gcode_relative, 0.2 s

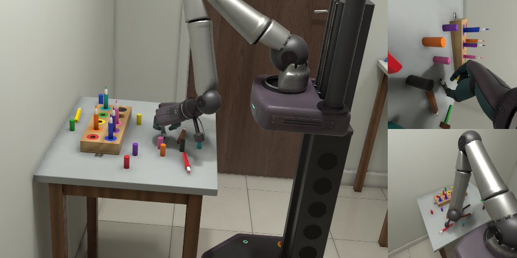R 423 -28 38, 10 -71 -70, 99 15 -1, 12, tips 15 28 124, 15 66 125, 6 43 74, -10 40 66, -21 39 60. Base. Camera 344 1515 790, -1 -90 -44, -100 -3 8

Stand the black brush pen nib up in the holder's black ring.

G91 G1 X0.6 Y-1.5 Z-0.6 A0.0 B0.0 C0.0 S12.0
